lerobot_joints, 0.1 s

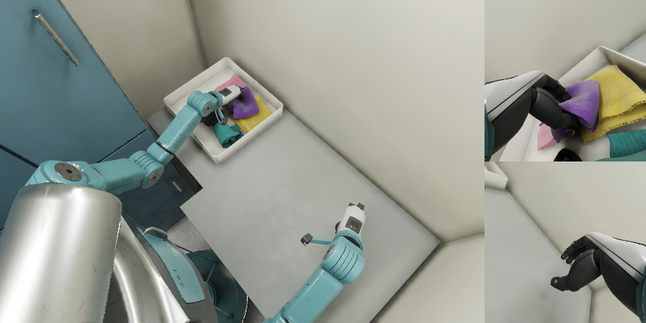R joints 27 7 -5 108 16 -79 -5, 559 -196 943, 20 5 -98, 95 25 21, 45, tips 15 17 125, 21 77 126, 4 77 125. L joints 31 14 7 77 9 -50 1, 633 385 860, 28 5 -96, -94 -18 -28, 36, tips 13 -20 124, 22 -70 126, 4 -72 127. Torso joints 333. Base. Camera 258 -181 1744, 23 37 -90, 76 -64 -7
{"right_j1.pos": 26.7, "right_j2.pos": 7.4, "right_j3.pos": -4.7, "right_j4.pos": 108.4, "right_j5.pos": 15.5, "right_j6.pos": -79.3, "right_j7.pos": -4.9, "right_grip.pos": 46, "right_thumb_x.pos": 15.3, "right_thumb_y.pos": 17.1, "right_thumb_z.pos": 124.5, "right_index_x.pos": 20.9, "right_index_y.pos": 76.7, "right_index_z.pos": 125.7, "right_middle_x.pos": 3.9, "right_middle_y.pos": 76.7, "right_middle_z.pos": 125.4, "left_j1.pos": 30.6, "left_j2.pos": 14.1, "left_j3.pos": 7.0, "left_j4.pos": 77.5, "left_j5.pos": 9.4, "left_j6.pos": -50.2, "left_j7.pos": 0.9, "left_grip.pos": 37, "left_thumb_x.pos": 13.4, "left_thumb_y.pos": -20.2, "left_thumb_z.pos": 124.4, "left_index_x.pos": 22.0, "left_index_y.pos": -69.9, "left_index_z.pos": 125.9, "left_middle_x.pos": 3.9, "left_middle_y.pos": -71.7, "left_middle_z.pos": 126.5, "t1.pos": 333.0, "forward.pos": 0.0, "left.pos": 0.0, "turn_left.pos": 0.0}

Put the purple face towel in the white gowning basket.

{"right_j1.pos": 26.7, "right_j2.pos": 7.4, "right_j3.pos": -4.7, "right_j4.pos": 108.4, "right_j5.pos": 15.5, "right_j6.pos": -79.3, "right_j7.pos": -4.9, "right_grip.pos": 47, "right_thumb_x.pos": 15.2, "right_thumb_y.pos": 17.2, "right_thumb_z.pos": 124.5, "right_index_x.pos": 20.9, "right_index_y.pos": 77.2, "right_index_z.pos": 126.0, "right_middle_x.pos": 4.6, "right_middle_y.pos": 77.4, "right_middle_z.pos": 124.9, "left_j1.pos": 31.1, "left_j2.pos": 14.3, "left_j3.pos": 6.9, "left_j4.pos": 77.8, "left_j5.pos": 9.5, "left_j6.pos": -52.8, "left_j7.pos": 1.0, "left_grip.pos": 58, "left_thumb_x.pos": 16.4, "left_thumb_y.pos": -11.2, "left_thumb_z.pos": 123.4, "left_index_x.pos": 20.3, "left_index_y.pos": -82.5, "left_index_z.pos": 125.0, "left_middle_x.pos": 3.8, "left_middle_y.pos": -81.6, "left_middle_z.pos": 124.5, "t1.pos": 333.0, "forward.pos": 0.0, "left.pos": 0.0, "turn_left.pos": 0.0}
